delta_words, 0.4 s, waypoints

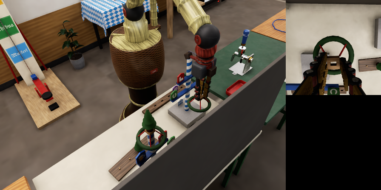R 181 662 662, 0 100 0, -75 0 -67, 25. Base. Camera 1012, -7 69 72, 99 10 0

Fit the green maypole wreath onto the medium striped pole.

R right 12 up 133 away 70 cw 2 close 25 B500500500
